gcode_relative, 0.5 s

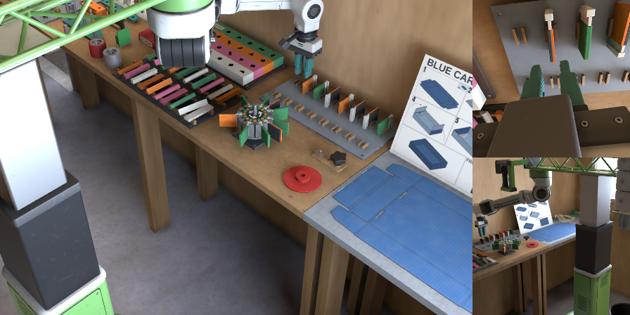R 900 113 85, 0 0 -100, 6 -100 0, 24. Base. Camera -415 -911 1161, 53 54 -65, 70 -71 -1

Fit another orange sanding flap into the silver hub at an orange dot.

G91 G1 X13.3 Y-1.8 Z-10.5 A-0.1 B0.4 C-4.2 S23.9
